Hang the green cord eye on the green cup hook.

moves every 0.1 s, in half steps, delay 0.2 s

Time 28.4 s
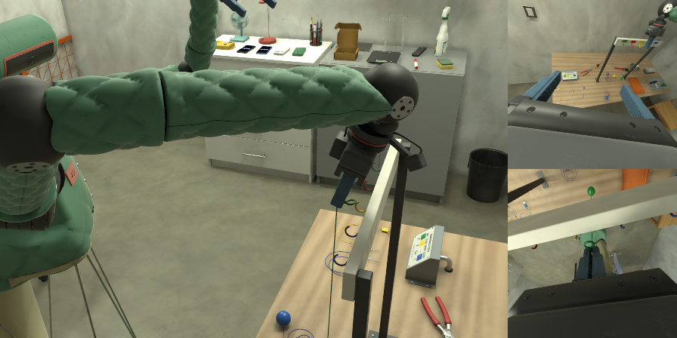C530 R529627432471595510463499407003e421565389 L497579591565548441433499426110e431655688

R526496575
R523496575e562510542
R525496574e565526531
R526498571e565520538
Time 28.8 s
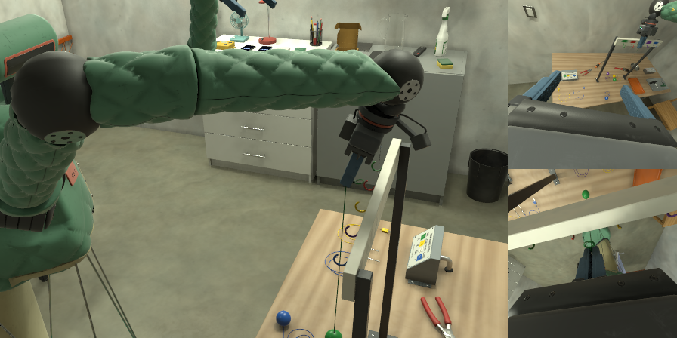C530 R535627449471595510463499407003e429561399 L497579591565548441433499426110e431655688

R523498566e561522536
R518496561e557522534
R511496547e544514535
R507494535
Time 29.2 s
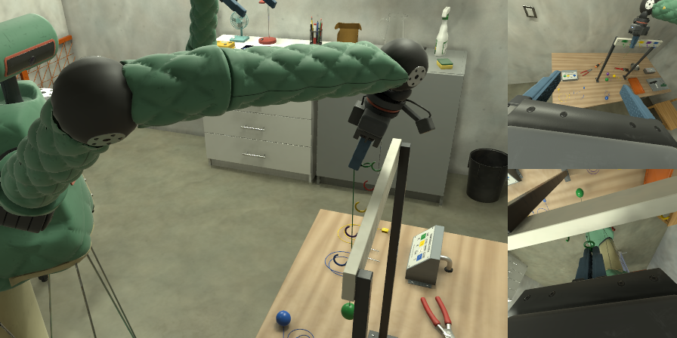C530 R541627463471595510464499407003e439564404 L497579590565548441433499426110e431655688

R502496520 L494496501
R498494508
hold
R498496501
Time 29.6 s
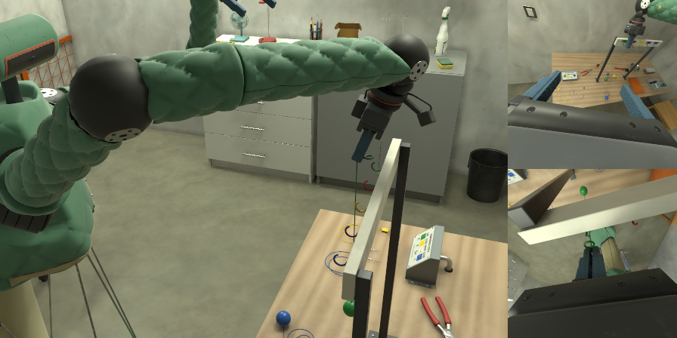C530 R543627470471595511463499407003e443565408 L497579591565548441433499426110e431655688

hold
hold
hold
hold
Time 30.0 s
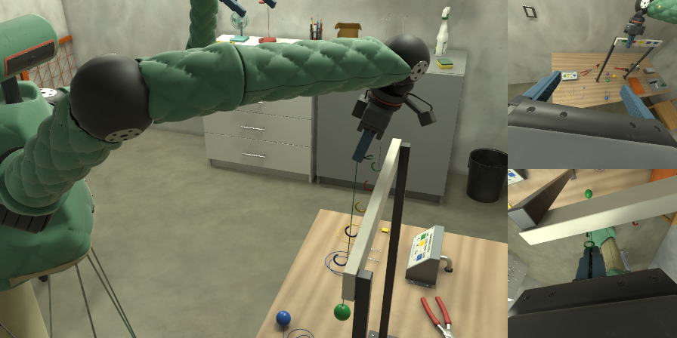C530 R544627470471595511463499407003e444565409 L497579590565548441433499426110e431655688

hold
R500496500
R506498499502500499500
R509500499
